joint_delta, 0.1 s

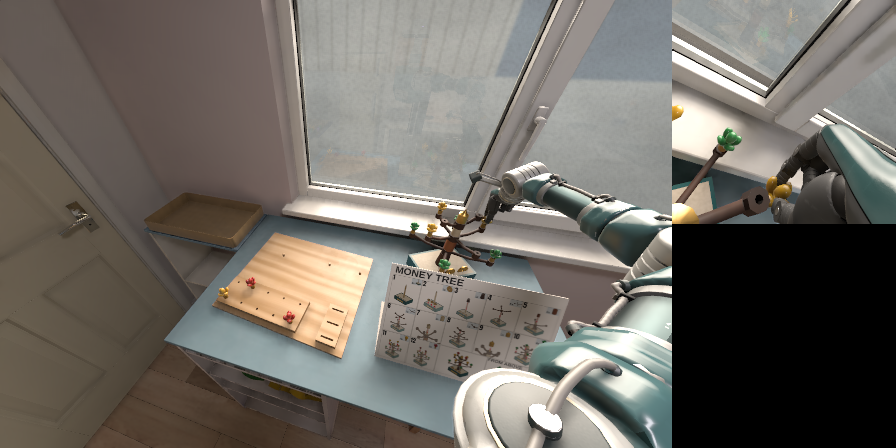R joints 66 96 -76 67 72 -51 42, 376 -766 1157, 0 -2 -100, 48 -87 2, 3, tips 11 34 122, 17 60 125, 6 45 62, -10 42 56, -22 42 51. Torso joints 884. Base. Head -30 40. Camera 121 -43 1616, 67 -38 -64, -50 -87 0

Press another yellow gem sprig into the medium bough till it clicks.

R493490495499476486546497t507525490i503473487m500500500r500500500l500500500 T499 B500500500
